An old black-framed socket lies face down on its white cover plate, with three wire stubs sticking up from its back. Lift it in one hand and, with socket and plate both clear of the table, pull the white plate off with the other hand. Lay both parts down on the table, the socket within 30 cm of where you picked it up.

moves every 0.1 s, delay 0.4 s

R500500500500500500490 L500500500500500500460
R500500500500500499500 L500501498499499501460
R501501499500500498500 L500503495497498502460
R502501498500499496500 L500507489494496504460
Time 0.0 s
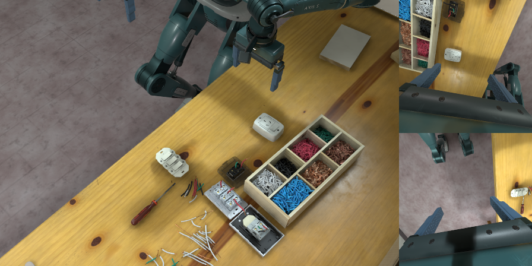C556 R445698483500600500572500431110e414656550 L534719442499600499428500569110e599679478

R504501498499499493500 L501510483490494507467
R505502497499499491500 L501513478488492509500
R505502497499499490500 L500513476487491510500
R505502497499499491500 L500514474488490510500
R505502497499499491500 L500514473488489510500
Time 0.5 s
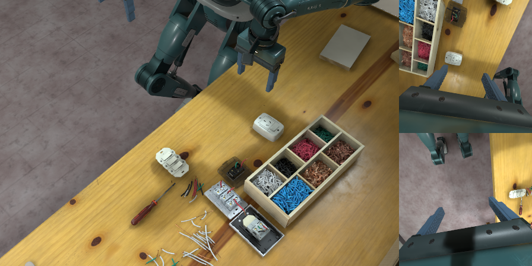C556 R445699482504600500573497431100e414657550 L534721439495600493425501566075e600678480

R505502497499499490500 L499514472489489510500
R504502497500499490500 L499514471490488510500
R504502497500499490500 L499514470492486509500
R506502497499499490500 L499514470493485509500
R505502497499499490500 L498514470494484508500
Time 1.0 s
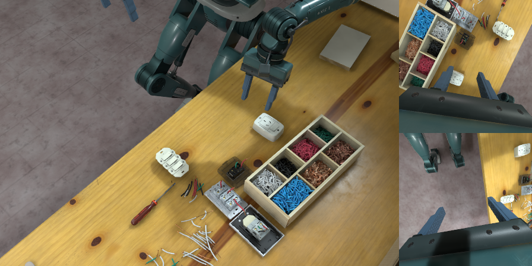C556 R448700480523597498572482433100e409663549 L534729424480592468413499550056e604678488

R505502498499499491500 L497513469495483507500
R505501497499499491500 L497513469496483506500
R505501497499499490500 L497513469497483506500
R505501497499499490500 L497513469499482505500
R504501497499499490500 L496512470500482503500
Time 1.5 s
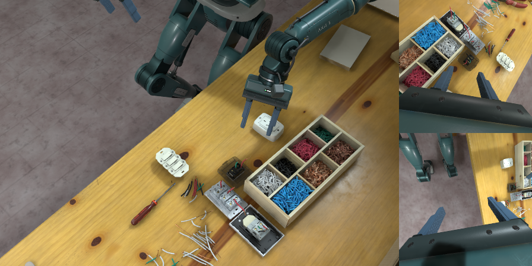C556 R451701479539592498569470434100e405667549 L533735410477585452404490528056e603679485

R504501498500499490500 L496512471500481501500
R504501498500500490500 L496511471501481500500
R504501497499500491500 L495510472501482500500
R505501498499499491500 L495509473502482499500
R505501498499499490500 L495508474502482497500
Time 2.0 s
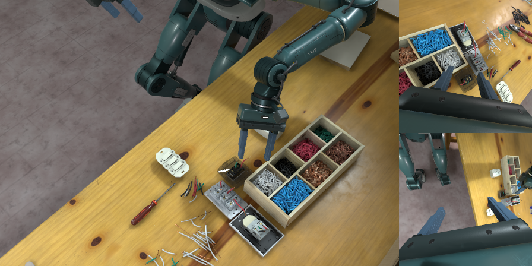C556 R453701478554584497564457436100e402673549 L531742394487582444402483497056e598689473

R504501497499499490500 L495508475503482496500
R504501498499499490500 L495508476503482495500
R504501498499499491500 L495507477503482495500
R504500498499499491500 L495506479503483494500
R503500498499500491500e496509502 L495506480503484493500
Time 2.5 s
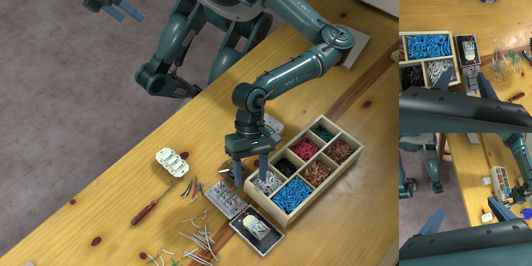C556 R456702476568573497556445438100e399680548 L529747380507584447408486464056e584708458

R502500498499500492500 L495504483502488494500
R502500499500500494500 L496502488501491496500
L499501494500495498500
R501501500500500499500
hold
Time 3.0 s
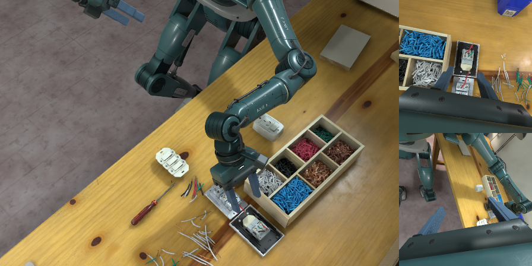C556 R457702475579561496547436439100e397687548 L526751369531586459422497437056e560719448

R500500500
hold
hold
L503501496
L507504493
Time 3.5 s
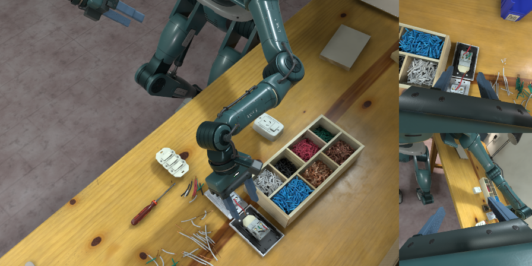C556 R458702475582558496544434439100e397689548 L525752366536585461426500432056e552719445

L513508488
L516512485
L516516484500501500500
L513519486
L510518489
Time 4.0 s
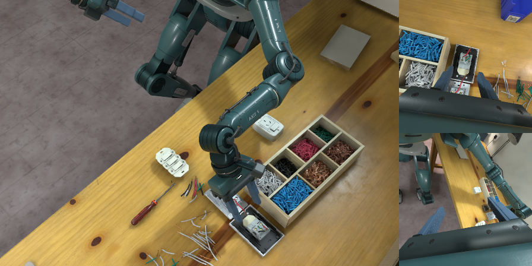C556 R458702475582558496544434439100e397688548 L527753364535585461426500432056e552719445

L507515492
L504510495
L502505498500500500460
L501501499500500500460
L501501499500500500460
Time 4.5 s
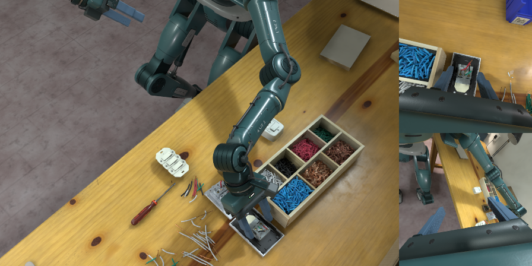C556 R458702475582558496544434439100e397688548 L535761357535585461426500433056e550720445

L500500500500500500460
L500500500500500500463
hold
hold
hold
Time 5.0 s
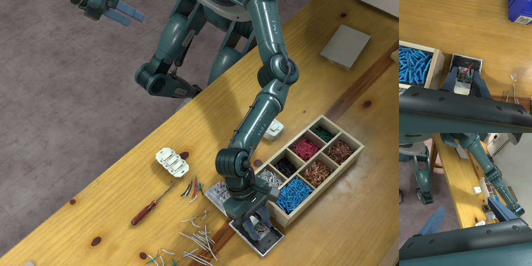C556 R458702475582558496544434439100e397688548 L535763356535585461426500433036e549720445

hold
R501500500500499499500 L502497497
R502500499499499496500 L505492494
R503500498499500493500 L507483489
R503500498499500491500 L508473487
R503500498499499489500 L505465491500500501500
R504500498499499488500 L501463498501501502500
R504500498498499488500 L494469509502503506500e514488499
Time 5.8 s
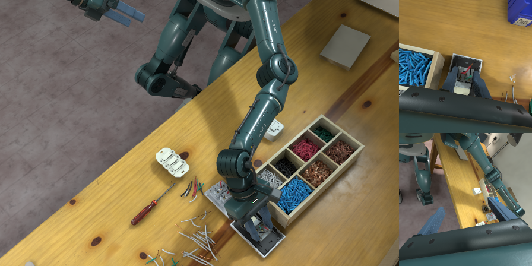C556 R459702475583556497543433440100e397689548 L537762355535585461426500433036e548719445

R504500498498499488500 L487477520504505511500
R504501498499499488500 L482484529506506514500
R504500498499499488500 L478489534507506516500
R504500498498500488500 L477490537508507516500
R504499499498500488500 L477489539508507516500
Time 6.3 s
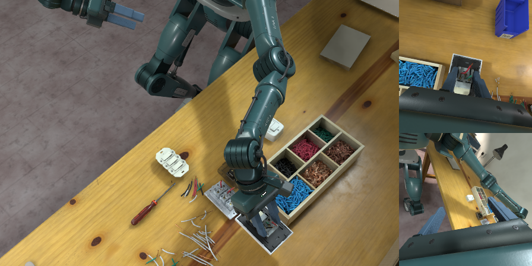C556 R460702474592539496530424442100e396698548 L537746353531587462425498434036e547711443

R503500499499499488500 L477488539508507516500
R503500498499499488500 L476488540508507517500
R503501498498499488500 L476488540508507517500e523498509
R503500499498499488500 L476486541508507517500e522497509
R502499499498499488500 L476485542508507517500
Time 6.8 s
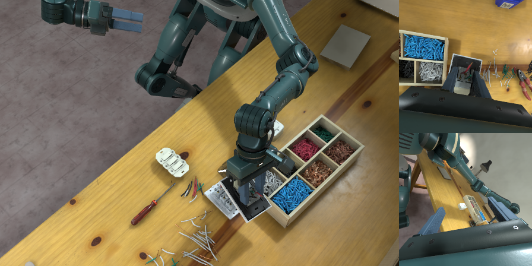C556 R462702473598518496513418445100e397708547 L527739370502595470420484443036e561713447

R502499499498500488500 L476485543508507517500
R502500499498500488500 L476484543508507516500
R503500499499499488500 L475483544508507516500
R502500499499499488500 L475482545508507517500
R502500499498499488500 L475481546508507517500
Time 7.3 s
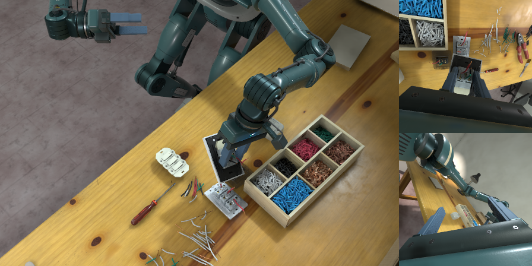C556 R464702472600496498496415447100e400718546 L515732390471594484420467450036e573713452

R502500499498499488500 L475479546508507517500
R502500499498499488500 L475479546508508517500
R501500500498499488500e510512498 L475478547508508517500e523449522
R501500500498499488500 L475477548508507517500e518452521
R501501499498500489500 L476477547508506517500
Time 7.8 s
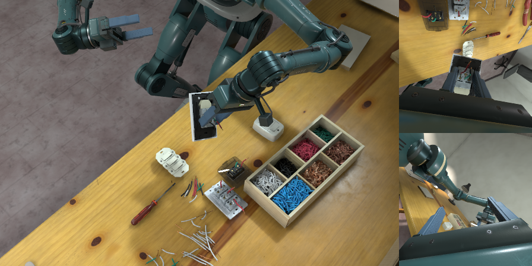C556 R465702471597475500478416450100e404727546 L502723413444583500426450454036e584709458

R501500499498500488500 L476477547508507517500
R501500500498499489500 L477477546508507516500
R501500500498499490500 L479478543507506515500
R500500500498499492500 L485483533505504511500
R500501500499499494500 L490488522504503507500
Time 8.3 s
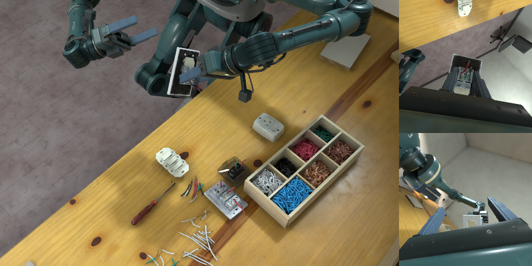C556 R466702471589455502461421452100e410735544 L490712437424562518437436456036e593690467

L495494511502502504500
hold
L500500500
hold
hold
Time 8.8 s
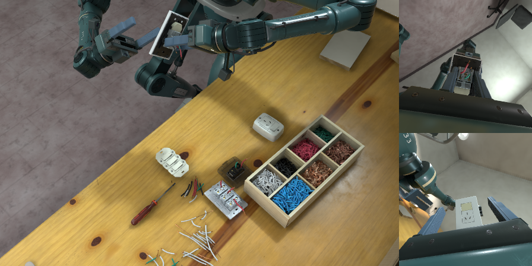C556 R466702471580440505449427454100e417740543 L480702456415541532448428454036e595690469

hold
R504499498500500500496
R508499496
R514498492500501500500
R518497489
R520497487500500499500
R519498487
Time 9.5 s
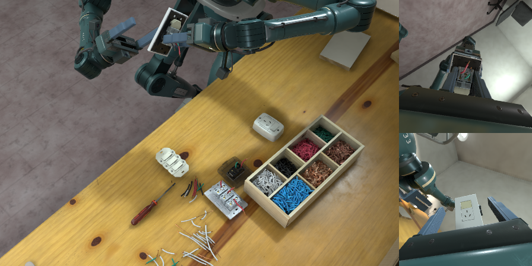C556 R467702471580440505449427454099e417740543 L480701457414540532449427455036e595690469

R516498489
R511498491501501500500
R506499494
R503500497500500500460
R502500499500500500460
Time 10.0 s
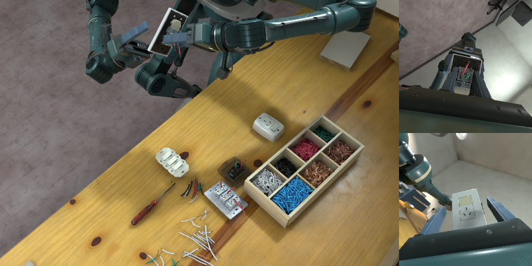C556 R475701465579439505448428454096e424737537 L480702457414540532449427455036e595690469

R501500499500500500460
R500500499500500500460
R500500499500500500460
R500500500500500500490
R500500500500500500490
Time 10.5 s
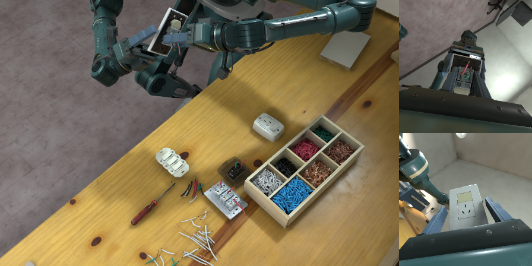C556 R479700462579439504448428454084e427736535 L480702457414540532449427455036e595690469

R500500500500500500490
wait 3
R499500501
R498500502
R496500504
R494501506
R492501508
R489501509
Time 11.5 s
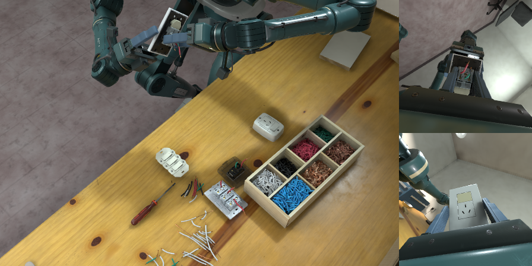C556 R479700462579439504448428454077e427736535 L480701457414541532449427455036e595690469

R489500510
R490500511
R491501510e487504510
R493501507
R496500504
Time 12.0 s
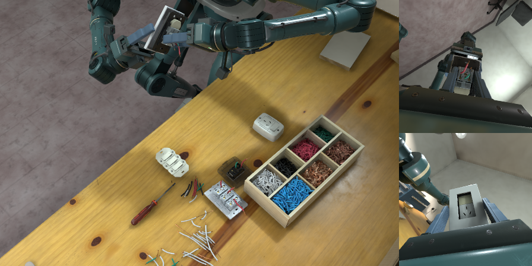C556 R476701465579439504448428454077e424738538 L480701457414540532449427455036e595690469

hold
hold
hold
R502502498502501501500 L503503494499499498500
R503504496505502502500 L507506486498498495500
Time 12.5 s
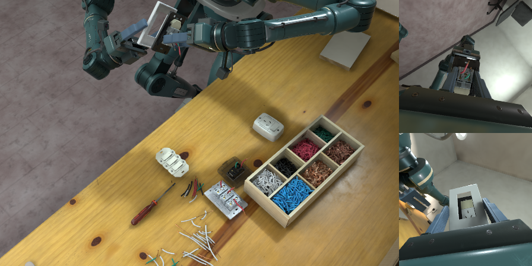C556 R472701469579439504448428454077e419740541 L480701457414540532449427455036e595690469

R504508492510504504500 L513511474495497491500
R505511490513505506500 L518515464493497488500
R506513488515506507500 L521519458492496486500
R507514487516506507500 L522520456491495486500
R508515488517506507500 L523519455491495485500
R508516489517506507500 L524519455491496485500
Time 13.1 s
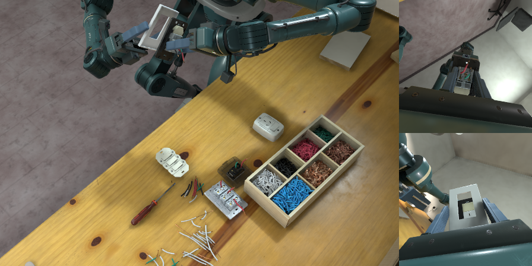C556 R473703468581442498448430450077e417741543 L483704451417547528445429456036e595690469

R508517489516506508500 L523519455491495485500e481542480
R508517489516506508500 L523519455490495485500e477536481
R509517489517506507500 L522517456490495484500e476526483
R509518490517506507500 L522518457491495484500e479515486
R509519491517506507500 L522517456491495485500e481509488
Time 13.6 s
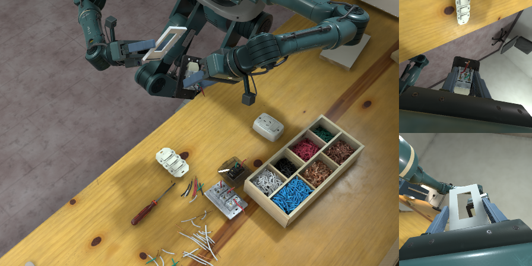C556 R477710462586457474451440437077e411741548 L495714428430570514431439461036e590699463

R509520491516506508500 L523516456490496485500e481508489
R510520491516506508500 L522516457490496485500e482506490
R510521492516506507500 L522516457490496484500
R509522493517506507500 L522515457490496484500
R510522493517506507500 L522514457490496485500
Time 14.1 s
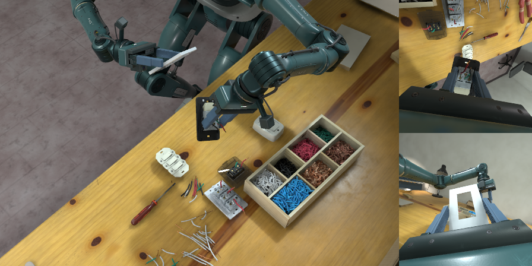C556 R481720456587479455450455426077e404735550 L507723405452587496420454463036e579711455

R511523494517506508500 L523514457490495485500
R512524495516506508500 L522514457490495485500
R511524495516506507500 L521514458490496485500
R512525495517506507500 L522513458490496485500
R512525495517506508500 L522512458490496485500
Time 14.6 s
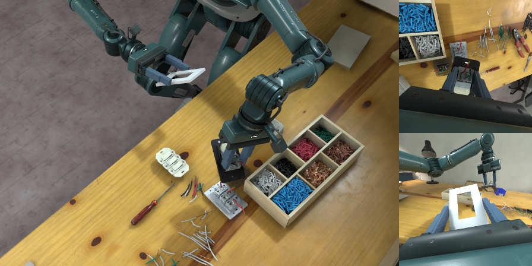C556 R486731452582506443447471420077e401722547 L519732383478595478412471463036e570713450

R511525496517506508500 L521512459490496485500
R511526497516505507500 L518514463491496486500
R512527497515505507500 L515518468492497488500
R511527496512505506500 L510526478494498492500
R510527495508504504500 L505533488496500496500
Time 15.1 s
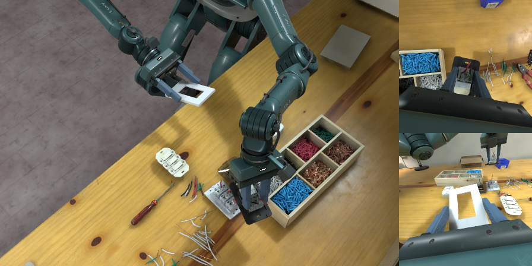C556 R493745449572536441440489421077e410697536 L532740359509592461410491457036e556713445

R509527495504502502500 L501535495
R507525495 L499532498
R504520497 L499524499
R502515499 L500516500
R501509499 L500509500
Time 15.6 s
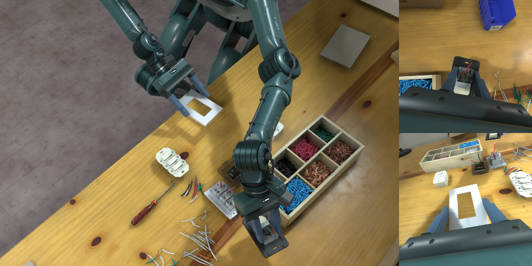C556 R498759447563555445434500425077e424692528 L538754348524585453411500454036e549716444

R500505500 L500505500
R500502500
hold
hold
R500503499
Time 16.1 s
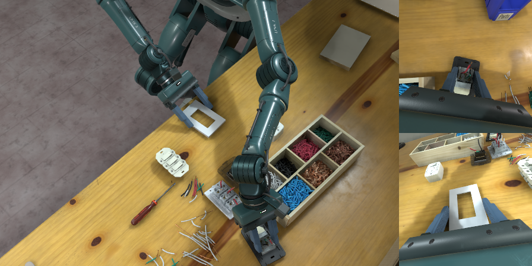C556 R500767446562556445434500425077e426698527 L538763347524585453411500454036e548719445

R500505499
R500505500501500500500
hold
hold
R500505500501500500519 L500502499500500500520
hold
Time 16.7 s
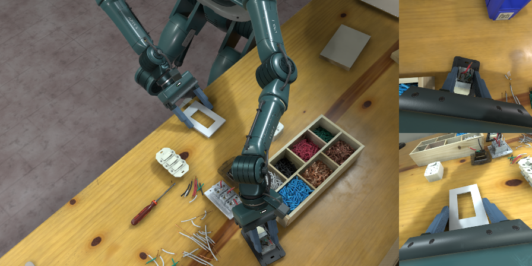C556 R500768446563555445434500425077e425699527 L538763347524585453411500454036e548719445

hold
R497505496
hold
hold
R498502498 L499498500
R497498500 L499494501
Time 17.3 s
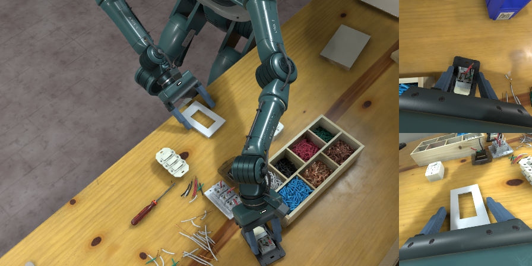C556 R500768446563555445434500425095e425699527 L538764347524585453411500454056e548719445

R493488503 L498485504
R491474508 L497474507
R487465512 L496465510
R484461515 L493461512
R482459516 L493459513
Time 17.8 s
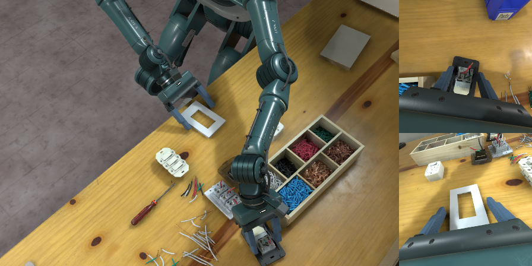C556 R499768446563555445434500425096e425698527 L538763348524585453411500454056e548719445

R483459516500499500500 L493459514
R485466513 L495466512
R489476510 L495476508
R494486506 L497487504
L499495502
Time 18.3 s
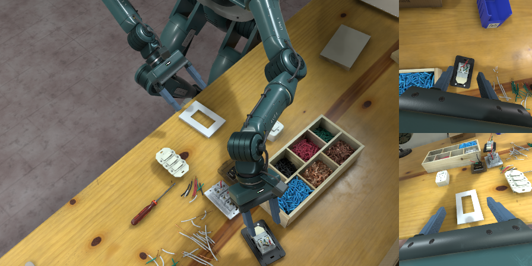C556 R492750452563555445434500425096e417682533 L535745353524585453411500455056e553715445

hold
hold
hold
hold
hold
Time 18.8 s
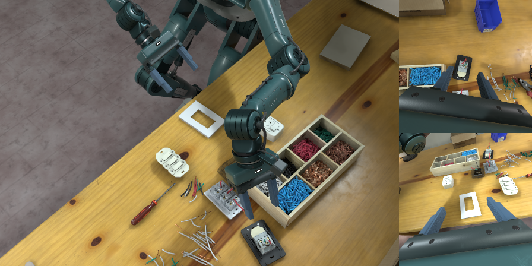C556 R487739457563555445434500425096e413672540 L533734357524585453411500454056e554712445

hold
hold
hold
hold
hold
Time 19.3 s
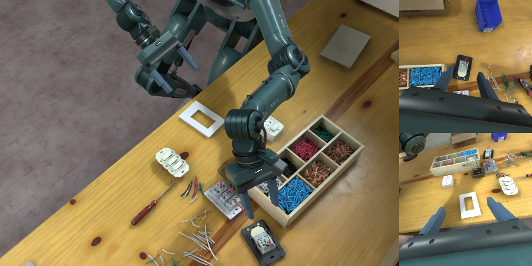C556 R487739457563555446434500424096e413672540 L533734357524585453411500454056e555712445

hold
hold
hold
hold
hold
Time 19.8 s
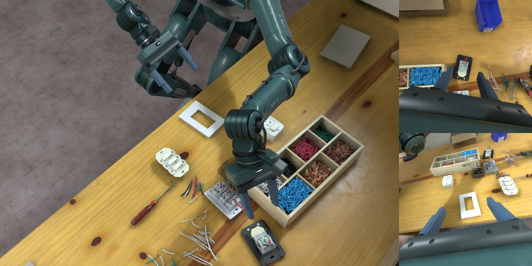C556 R487739457563555445434500424096e413672540 L533734357524585453411500454056e555712445

done
